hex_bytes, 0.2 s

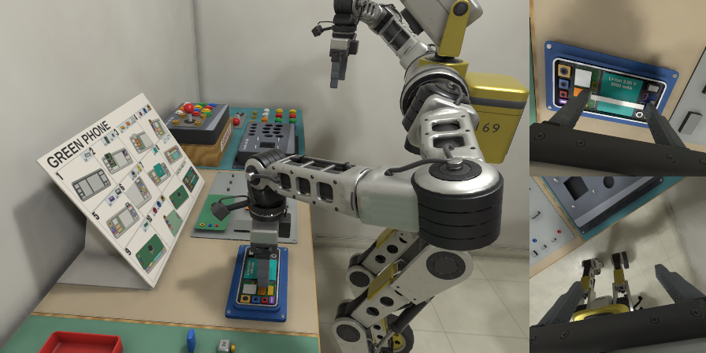R 227 224 1051, 0 100 0, 37 0 93, 110. L 9 469 514, 0 100 0, 8 0 100, 85. Base. Camera 496, 1 47 88, 100 -2 0

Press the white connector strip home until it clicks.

8008008008008008000008008007E780080080039D800800800
